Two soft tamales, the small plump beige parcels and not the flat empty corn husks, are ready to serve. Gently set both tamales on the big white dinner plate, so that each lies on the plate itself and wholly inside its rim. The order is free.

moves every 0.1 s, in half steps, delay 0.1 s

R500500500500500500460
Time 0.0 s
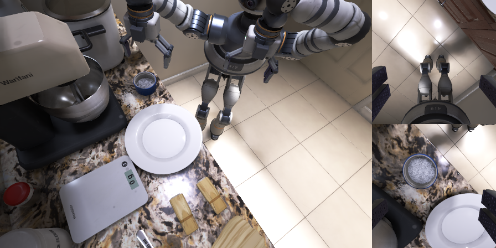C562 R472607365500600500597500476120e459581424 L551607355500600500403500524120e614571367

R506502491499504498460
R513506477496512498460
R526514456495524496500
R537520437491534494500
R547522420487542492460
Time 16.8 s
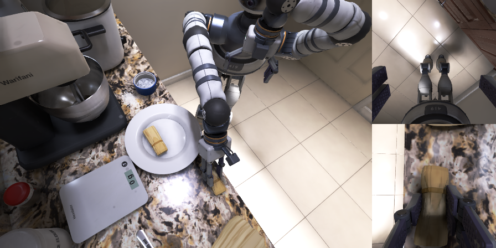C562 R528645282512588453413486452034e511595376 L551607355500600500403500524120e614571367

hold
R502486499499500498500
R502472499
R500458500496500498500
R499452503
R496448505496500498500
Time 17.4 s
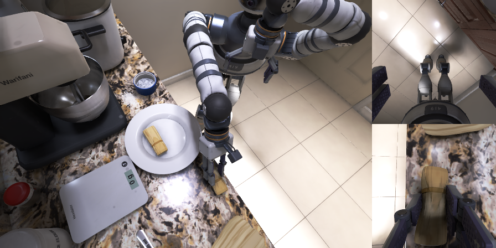C562 R528639282513587452413486452034e511594376 L551607355500600500403500524120e614571367

R491452508
R487462513499498498500
R486474514
R491486511
R496494505
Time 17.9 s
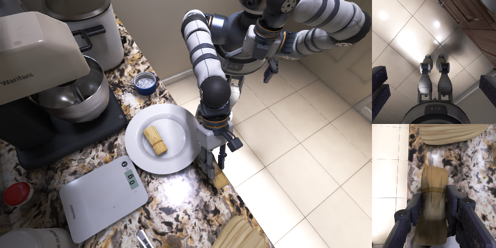C562 R526629285514586450414486452034e509588379 L551607355500600500403500524120e614571367

hold
hold
R489502512
R475502527503498501500e463472525
R456502546e440458540
R445504561503498498500
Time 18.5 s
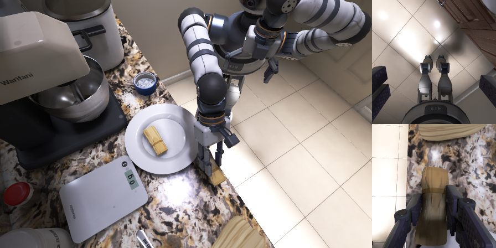C562 R523629287514586451414487451034e505584383 L551607355500600500403500524120e614571367

R434504573503496498500
R427506581506496498500
R426508584506496498500
R425510582506496498500
R428518580506496498500
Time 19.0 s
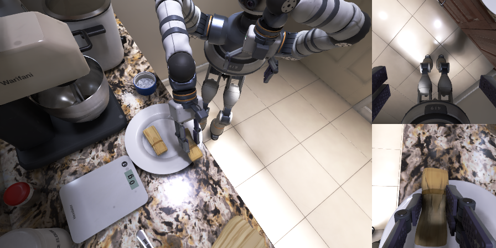C562 R506631306517587453415489449034e486573400 L551607355500600500403500524120e614572367

R436528570506496498500e437502557
R458542545e456510532
R481550518e479512505
R495548503
R500532500501500502517
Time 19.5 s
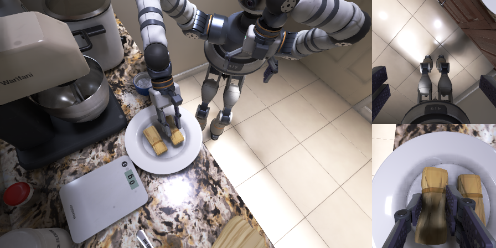C562 R494639321520588456416492446034e473573411 L551607355500600500403500524120e614571367

R498518501
hold
hold
hold
hold
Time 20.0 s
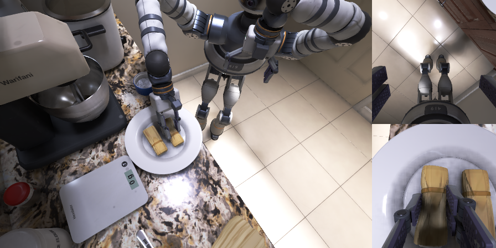C562 R493643321519588456416491446040e473574410 L551607355500600500403500524120e614571367

hold
hold
R499486503
R497472509
R497452517e481502525
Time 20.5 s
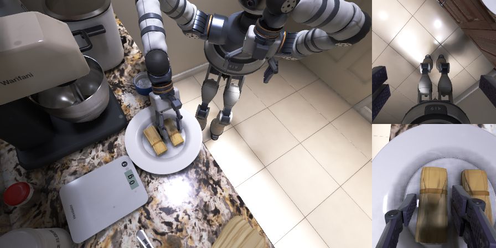C562 R493642321519588456416491446051e473574411 L551607355500600500403500524120e614571367

R497438524502500499540e461518531
R499424534502500499540e451526535
R506418544500500500540e454526536
R514424549500500500540e462522530
R515438548500500500540e474518522
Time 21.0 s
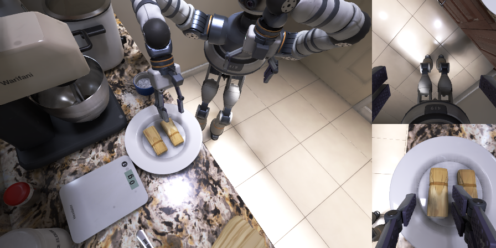C562 R494624330519588456416491446058e464577419 L551607355500600500403500524120e614571367

R513454534502498499540e486510514
R508472523502498499529e493506504
R505482511e497502502
hold
hold
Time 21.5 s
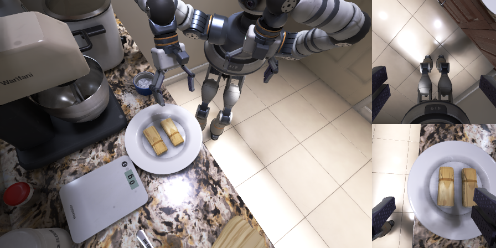C562 R496614336519588456417491446115e460580423 L551607355500600500403500524120e614571367

hold
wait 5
R501502502
hold
R500500500
hold
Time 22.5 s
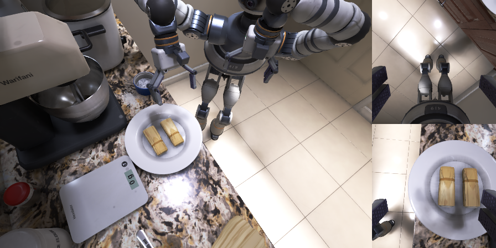C562 R496615337520588456417491446120e460580423 L551607355500600500403500524120e614571367

hold
hold
hold
hold
hold
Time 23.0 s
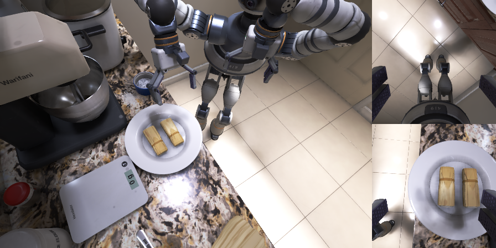C562 R496615336520588456417491446120e460580423 L551607355500600500403500524120e614571367

hold
hold
hold
hold
hold
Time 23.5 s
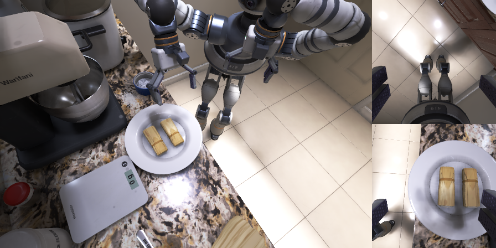C562 R496615336520588456417491446120e460580423 L551607355500600500403500524120e614571367

done
